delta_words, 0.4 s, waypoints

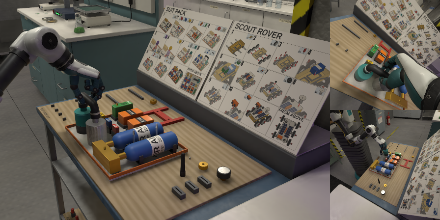R -233 410 979, 3 100 1, 83 -3 56, 18, tips 15 31 124, 24 64 125, 6 64 125, -10 43 56, -22 41 51. Base. Camera 535, 0 42 91, 100 0 0

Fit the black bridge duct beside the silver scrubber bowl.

R down 6 near 1 close 15t503527490i498486495m500486494r500500500l501499501 B500501500
